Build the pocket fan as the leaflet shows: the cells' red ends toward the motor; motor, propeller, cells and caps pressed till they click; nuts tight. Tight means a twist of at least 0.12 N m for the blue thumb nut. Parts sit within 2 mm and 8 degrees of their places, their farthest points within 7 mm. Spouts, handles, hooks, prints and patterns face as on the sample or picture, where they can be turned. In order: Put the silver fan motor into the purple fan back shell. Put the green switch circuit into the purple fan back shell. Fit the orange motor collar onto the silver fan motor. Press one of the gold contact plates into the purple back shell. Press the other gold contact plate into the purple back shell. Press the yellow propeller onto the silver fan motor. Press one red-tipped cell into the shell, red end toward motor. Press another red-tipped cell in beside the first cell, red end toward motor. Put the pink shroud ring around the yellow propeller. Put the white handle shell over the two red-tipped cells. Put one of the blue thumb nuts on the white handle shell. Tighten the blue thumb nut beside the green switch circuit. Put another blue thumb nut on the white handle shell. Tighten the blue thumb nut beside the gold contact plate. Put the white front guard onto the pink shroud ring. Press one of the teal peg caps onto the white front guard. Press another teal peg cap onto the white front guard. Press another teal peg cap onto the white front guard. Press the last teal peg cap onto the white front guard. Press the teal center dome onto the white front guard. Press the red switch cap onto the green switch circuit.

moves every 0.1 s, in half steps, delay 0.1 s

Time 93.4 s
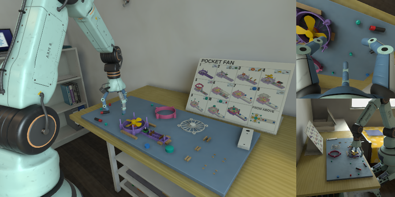C522 R459590449500600499445501583094t500440647i545526646m454526646e441472386

R444514556501526502500t500508500i490494500m510494500
R442514556501526502500t500509500i490494500m510494500
R444514555502524499500t500510500i490494500m510494500
R445514554502522499500t500512500i490494500m510494500
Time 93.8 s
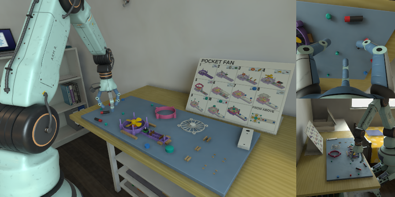C522 R445594463500600499465501594066t500452647i532519647m468519647e438477395

R451514548501516502500t500512500i491495500m509495500
R460514539501510502500t500512500i496497500m504498500
R476514523501506502500t500512500i497498500m503498500
R490512510t500502499i496498499m504498499
